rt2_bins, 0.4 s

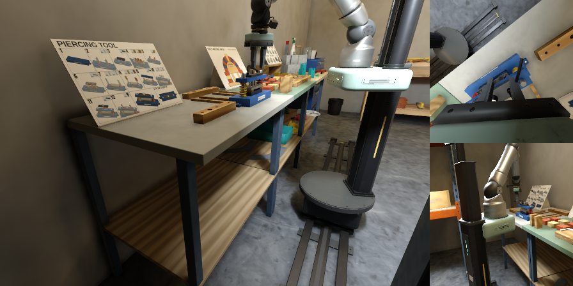R 519 288 982, 0 0 -100, 78 62 0, 33. Base. Camera 523 1250 1020, 18 -91 -38, -98 -18 -3

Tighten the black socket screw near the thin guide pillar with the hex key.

0 179 136 128 129 129 166 178 128 128 128
